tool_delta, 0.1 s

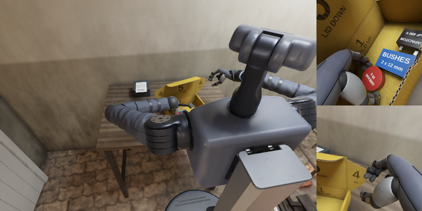R 306 675 907, -58 80 12, -20 -29 94, 26, tips 15 27 124, 24 68 125, 7 68 125, -10 40 66, -22 39 59. L 80 856 815, 1 100 1, -16 1 -99, 58, tips 14 -11 123, 23 -85 125, 6 -83 125, -10 -40 64, -22 -39 58. Base. Camera 873, -3 69 73, 100 4 0

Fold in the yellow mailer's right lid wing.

R484521508501513513501t500499500i500500500m500499501r500500501l500500500 L498503513499500500505t501503501i500500500m500497501r500500500l500500500 B500500500
